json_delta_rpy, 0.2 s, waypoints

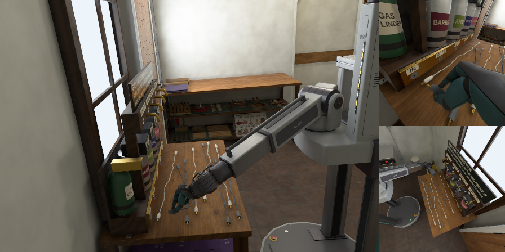R 738 238 63, 49 16 -86, 31 -95 1, 0, tips 19 35 121, 16 61 122, 7 33 70, -8 28 64, -17 31 56. Base. Camera 620 1231 798, 2 -94 -34, -100 1 -8

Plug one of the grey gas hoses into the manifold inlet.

{"arm": {"position": {"x": 12.1, "y": 2.1, "z": -11.1}, "rotation": {"roll": -0.1, "pitch": 0.7, "yaw": -6.5}, "thumb": {"thumb_x": 2.0, "thumb_y": 17.0, "thumb_z": -7.0}, "index": {"index_x": 2.4, "index_y": -15.2, "index_z": -5.0}, "middle": {"middle_x": 0.0, "middle_y": 0.1, "middle_z": -0.3}, "ring": {"ring_x": -0.1, "ring_y": 0.0, "ring_z": -1.2}, "little": {"little_x": 0.6, "little_y": 0.2, "little_z": 0.7}}}
